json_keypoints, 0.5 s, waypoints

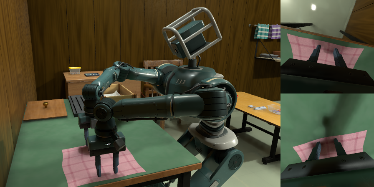R 520 83 20, 0 0 -100, -100 -1 0, 43. L 513 298 21, -1 -1 -100, 100 0 -1, 43. Base. Camera 648 946 458, -34 -90 -26, -94 35 2
{"right": {"points": [520.2, 82.9, 139.6, 551.3, 83.0, 19.5, 488.3, 82.5, 19.7]}, "left": {"points": [514.2, 299.4, 141.0, 544.8, 298.3, 20.8, 482.0, 298.1, 21.2]}, "base": [0.0, 0.0, 0.000]}

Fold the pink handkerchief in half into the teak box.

{"right": {"points": [520.3, 82.8, 131.9, 551.5, 82.8, 11.8, 488.4, 82.4, 12.0]}, "left": {"points": [514.4, 299.3, 132.9, 544.9, 298.1, 12.7, 482.1, 297.9, 13.1]}, "base": [0.0, -0.2, 0.000]}
